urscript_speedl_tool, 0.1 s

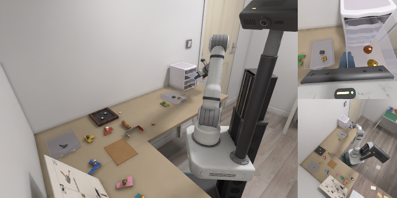R 395 516 1369, -43 70 57, 80 0 60, 2. Base. Camera 1489, -2 46 89, 100 4 0

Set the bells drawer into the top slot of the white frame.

speedl(in_tool([0.037, 0.002, 0.003, 0.02, -0.12, 0.04]), a=5)
rq_move(254)
set_base([0.000, 0.000, 0.00])
